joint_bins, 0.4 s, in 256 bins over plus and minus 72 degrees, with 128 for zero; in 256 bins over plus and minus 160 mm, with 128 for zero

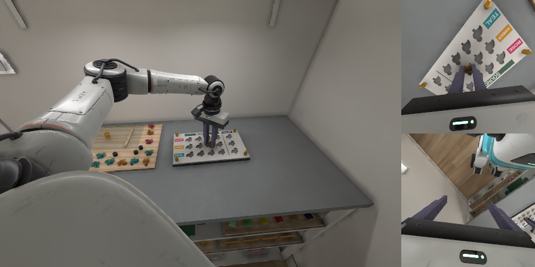R joints -8 136 51 107 -34 102 -130, 293 -231 383, 0 0 -100, 0 100 0, 128. L joints 98 54 -109 82 -84 78 -143, 518 363 33, 0 0 -100, -17 99 0, 23. Torso joints 326. Base. Head 43 39. Camera 133 58 486, 57 53 -63, 68 -73 0

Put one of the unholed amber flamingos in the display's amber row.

128 128 128 128 128 128 128 255 128 128 128 128 128 128 128 76 128 128 128 128 128 128
